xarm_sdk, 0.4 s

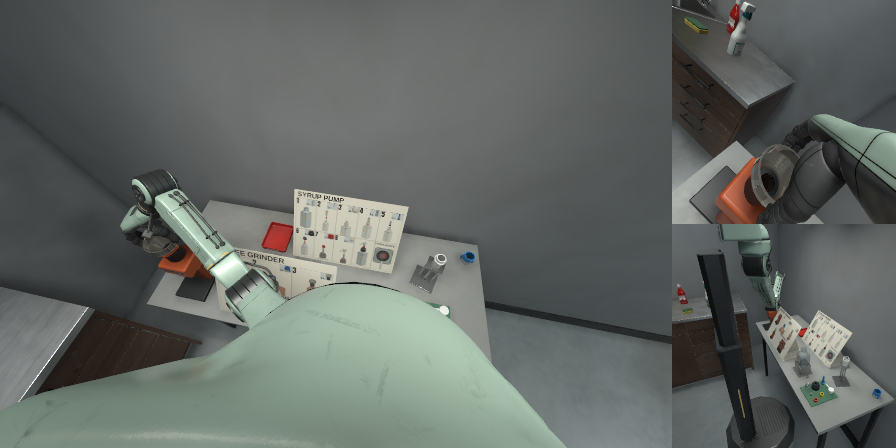R 349 620 298, -1 0 -100, -15 99 0, 102, tips 20 -4 149, 30 117 150, 8 117 150, -14 48 79. Base. Head 12 57. Camera 98 14 961, 53 11 -84, 20 -98 0
arm.set_servo_cartesian([348.8, 619.8, 297.6, -179.9, -0.4, -171.3])
arm.set_gripper_position(752)
arm.move_thumb(19.8, -4.2, 149.0)
arm.move_index(30.5, 116.7, 150.3)
arm.move_middle(7.8, 116.9, 150.1)
arm.move_ring(-13.8, 48.5, 79.2)
base.move(0.0, 0.0, 0.0)
head.move(11.5, 57.3)

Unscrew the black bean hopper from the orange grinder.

arm.set_servo_cartesian([348.4, 621.8, 296.9, -180.1, 0.2, -206.0])
arm.set_gripper_position(750)
arm.move_thumb(19.6, -3.9, 149.1)
arm.move_index(30.4, 116.4, 150.4)
arm.move_middle(7.8, 117.1, 150.1)
arm.move_ring(-13.8, 48.5, 79.3)
base.move(0.1, 0.0, 0.0)
head.move(11.5, 57.2)
